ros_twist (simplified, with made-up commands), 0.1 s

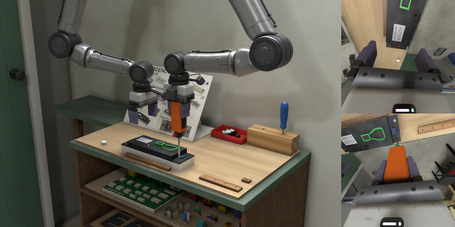R 16 -137 233, 0 -1 -100, -9 -100 1, 42. L 70 60 166, 0 0 -100, -100 9 0, 94. Base. Camera -1215 -943 737, 78 53 -33, 56 -83 -1

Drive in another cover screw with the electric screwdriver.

right_twist: {linear: {x: 0.000, y: 0.000, z: 0.000}, angular: {x: 0.00, y: 0.00, z: 0.00}}
right_gripper: {position: 0.032}
left_twist: {linear: {x: 0.000, y: 0.000, z: 0.000}, angular: {x: 0.00, y: 0.00, z: 0.00}}
left_gripper: {position: 0.094}
cmd_vel: {linear: {x: 0.000, y: 0.000}, angular: {z: 0.00}}
